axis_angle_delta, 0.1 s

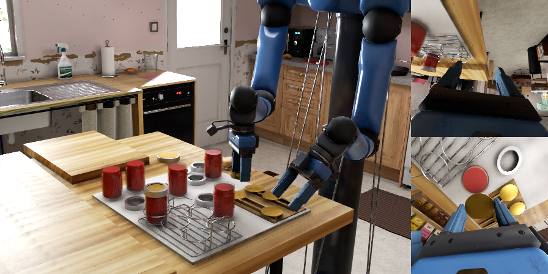R 534 87 143, 0 0 -100, -42 -91 0, 63. L 584 301 152, 65 -21 -73, 32 95 0, 77. Base. Camera 1476 1027 669, -62 -72 -30, -76 65 1

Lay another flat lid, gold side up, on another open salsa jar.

right position: 0.2 -0.1 0.0; rotation: 0.08 -0.23 -0.97 0.1; gripper: 6.0
left position: 0.0 0.0 0.0
base: 0.0 0.0 0.0
